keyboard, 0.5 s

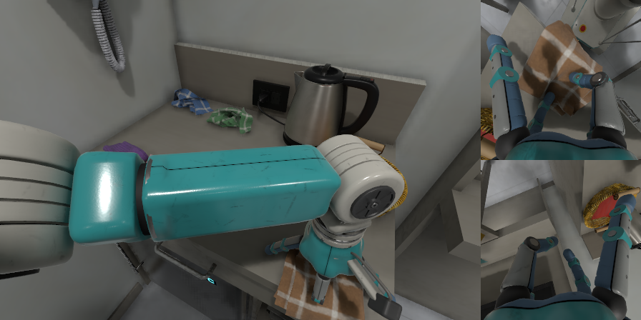R 364 213 99, 13 81 57, -6 -56 82, 16, tips 0 -15 123, 91 0 113, 0 14 123, -96 0 108. L 132 380 154, 9 99 -4, -46 0 -89, 36, tips 0 26 122, 90 0 114, 0 -23 122, -91 0 113. Base. Head 13 41. Camera 531, 0 66 75, 100 0 0

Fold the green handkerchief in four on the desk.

L> a17 r37 w17 i1 q1 l1 z14 thumb 0 6 1 index 2 0 -2 middle 0 -8 1 ring -4 0 -3
